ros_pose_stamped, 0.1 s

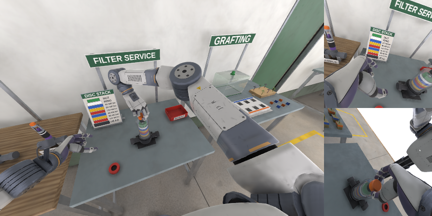R 557 -65 240, 0 0 -100, -88 -47 0, 36, tips 15 19 125, 24 70 125, 6 69 125, -10 43 56, -22 42 51. L 509 189 190, 25 -72 -64, -94 -33 0, 50, tips 15 -2 124, 15 -92 125, 6 -43 74, -10 -40 66, -22 -39 59. Base. Camera 129 -28 649, 71 -26 -65, -34 -94 0
right_pose: {position: {x: 0.5573, y: -0.0651, z: 0.2397}, orientation: {x: 0.858, y: -0.513, z: 0.000, w: 0.002}}
right_gripper: {position: 0.0357}
right_thumb: {thumb_x: 0.0146, thumb_y: 0.0191, thumb_z: 0.1246}
right_index: {index_x: 0.0238, index_y: 0.0704, index_z: 0.1252}
right_middle: {middle_x: 0.0059, middle_y: 0.0694, middle_z: 0.1251}
right_ring: {ring_x: -0.0101, ring_y: 0.0427, ring_z: 0.0557}
right_little: {little_x: -0.0218, little_y: 0.0418, little_z: 0.0508}
left_pose: {position: {x: 0.5085, y: 0.1885, z: 0.1904}, orientation: {x: 0.740, y: -0.523, z: 0.345, w: 0.244}}
left_gripper: {position: 0.0501}
left_thumb: {thumb_x: 0.0153, thumb_y: -0.0024, thumb_z: 0.1244}
left_index: {index_x: 0.0150, index_y: -0.0915, index_z: 0.1249}
left_middle: {middle_x: 0.0060, middle_y: -0.0434, middle_z: 0.0742}
left_ring: {ring_x: -0.0101, ring_y: -0.0400, ring_z: 0.0662}
left_little: {little_x: -0.0216, little_y: -0.0385, little_z: 0.0594}
base: {forward: 0.0000, left: 0.0000, turn_left: 0.000}

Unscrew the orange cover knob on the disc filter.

right_pose: {position: {x: 0.5573, y: -0.0650, z: 0.2388}, orientation: {x: 0.733, y: -0.680, z: -0.001, w: 0.002}}
right_gripper: {position: 0.0470}
right_thumb: {thumb_x: 0.0156, thumb_y: 0.0152, thumb_z: 0.1246}
right_index: {index_x: 0.0238, index_y: 0.0769, index_z: 0.1252}
right_middle: {middle_x: 0.0059, middle_y: 0.0771, middle_z: 0.1251}
right_ring: {ring_x: -0.0101, ring_y: 0.0417, ring_z: 0.0587}
right_little: {little_x: -0.0218, little_y: 0.0408, little_z: 0.0538}
left_pose: {position: {x: 0.5086, y: 0.1884, z: 0.1902}, orientation: {x: 0.740, y: -0.523, z: 0.345, w: 0.244}}
left_thumb: {thumb_x: 0.0153, thumb_y: -0.0023, thumb_z: 0.1244}
left_index: {index_x: 0.0154, index_y: -0.0915, index_z: 0.1251}
left_middle: {middle_x: 0.0060, middle_y: -0.0434, middle_z: 0.0749}
left_ring: {ring_x: -0.0102, ring_y: -0.0401, ring_z: 0.0665}
left_little: {little_x: -0.0213, little_y: -0.0385, little_z: 0.0594}
